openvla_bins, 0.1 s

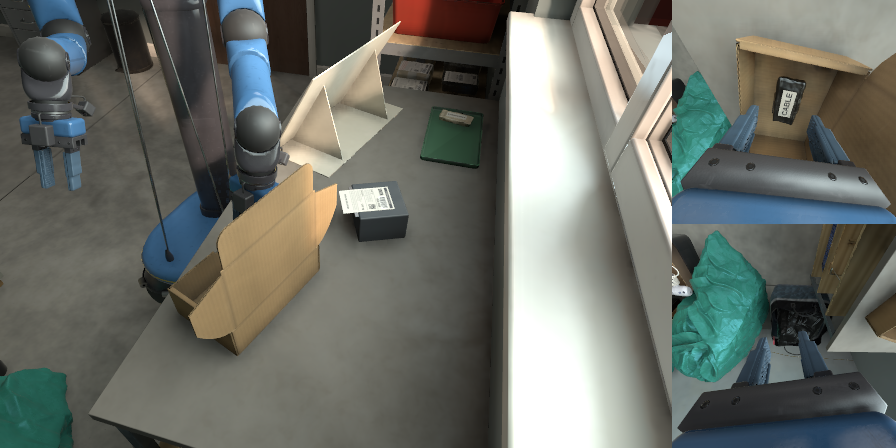R -534 -82 857, -9 93 35, 100 9 1, 40. L -153 22 856, -11 80 59, 82 41 -40, 69. Base. Camera 738, 0 -71 -71

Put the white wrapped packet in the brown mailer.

128 128 128 128 128 128 110 128 128 128 128 128 128 188 110 134 128
